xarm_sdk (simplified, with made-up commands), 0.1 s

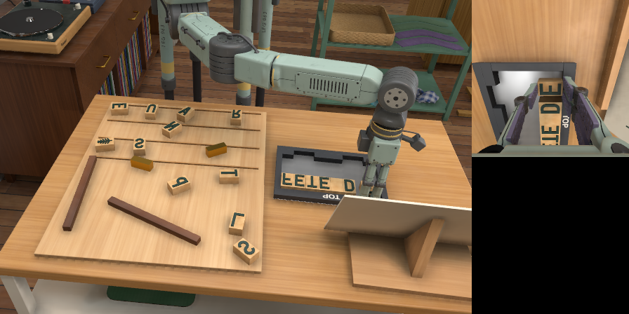R 558 581 38, 0 0 -100, 98 21 0, 44. Base. Camera 1369 521 728, -73 -23 -64, -33 94 3
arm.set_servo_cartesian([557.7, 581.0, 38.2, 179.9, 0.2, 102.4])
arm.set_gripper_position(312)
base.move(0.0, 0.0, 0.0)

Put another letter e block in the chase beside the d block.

arm.set_servo_cartesian([557.7, 581.0, 37.2, 179.9, 0.2, 102.4])
arm.set_gripper_position(418)
base.move(-0.2, 0.0, 0.0)
